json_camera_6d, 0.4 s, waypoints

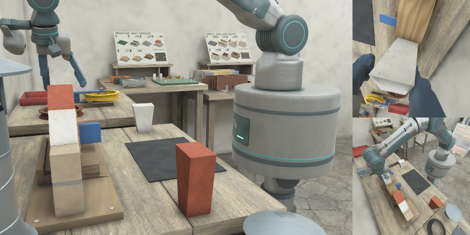R -353 -86 887, -11 85 52, -94 7 -32, 78. Base. Camera 346, 0 -97 -23
{"arm": {"position": [-0.353, -0.086, 0.887], "rotation": [0.310, 0.522, -0.794, -0.944, 0.072, -0.321], "gripper": 0.078}, "base": [0.000, 0.000, 0.000]}

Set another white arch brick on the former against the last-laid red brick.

{"arm": {"position": [-0.355, -0.098, 0.883], "rotation": [0.318, 0.524, -0.790, -0.941, 0.075, -0.329], "gripper": 0.078}, "base": [0.001, 0.000, 0.000]}
